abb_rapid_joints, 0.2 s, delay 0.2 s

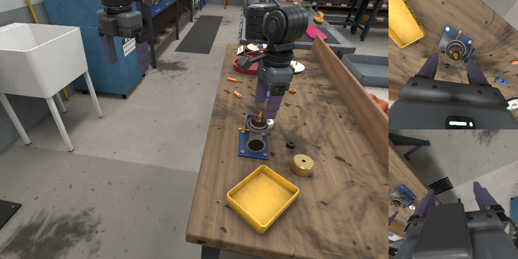R joints 22 -10 -40 84 21 -108 21, 461 48 249, 0 0 -100, 0 -100 0, 94. L joints -7 4 15 103 38 -99 70, 350 410 152, 0 0 -100, -85 -53 0, 68. Torso joints 699. Base. Camera 898 453 483, -70 -33 -63, -43 90 1
T_ROB_R: MoveAbsJ [21.5,-10.3,-40.3,83.6,21.2,-107.7,20.6], vmax, fine, tool0;
T_ROB_R: g_MoveTo 94.0;
T_ROB_L: MoveAbsJ [-7.4,4.0,15.1,103.4,37.9,-99.1,70.3], vmax, fine, tool0;
T_ROB_L: g_MoveTo 68.0;
Set_torso [699.3];
Set_base [0.0,0.0,0.0];

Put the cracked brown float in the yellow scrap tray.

T_ROB_R: MoveAbsJ [21.5,-10.3,-40.3,83.6,21.2,-107.6,20.6], vmax, fine, tool0;
T_ROB_L: MoveAbsJ [-6.2,-0.9,17.9,97.5,37.1,-91.6,66.9], vmax, fine, tool0;
Set_base [0.1,0.0,0.0];
